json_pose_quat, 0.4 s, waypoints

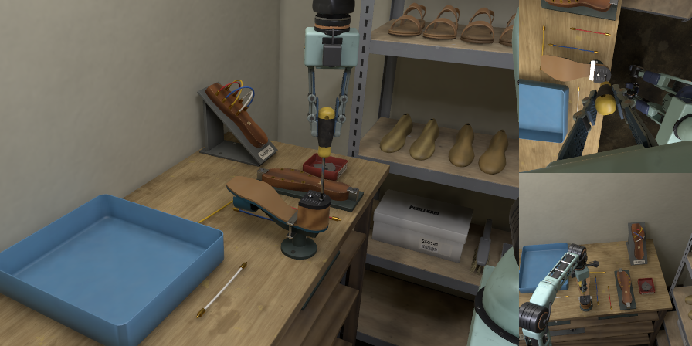R 432 -169 315, 0 -1 -100, -92 -40 0, 31. Base. Camera 127 677 657, 42 -79 -45, -88 -47 0
{"arm": {"position": [0.432, -0.169, 0.315], "rotation": [0.004, 0.837, -0.547, 0.001], "gripper": 0.031}, "base": [0.000, 0.000, 0.000]}

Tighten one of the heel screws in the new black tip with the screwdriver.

{"arm": {"position": [0.433, -0.169, 0.310], "rotation": [0.004, 0.614, -0.789, -0.002], "gripper": 0.021}}
